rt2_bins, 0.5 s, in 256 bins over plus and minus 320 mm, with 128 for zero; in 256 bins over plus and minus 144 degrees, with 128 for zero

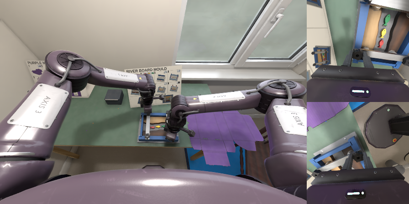R 346 -103 83, 0 0 -100, -93 38 0, 31. L 515 36 82, 0 0 -100, -100 -6 0, 31. Base. Head 0 52. Camera 131 0 695, 61 0 -79, 0 -100 0

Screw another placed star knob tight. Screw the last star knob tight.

0 128 128 128 128 128 83 214 128 128 128 128 128 83 214 128 128 128 128 128
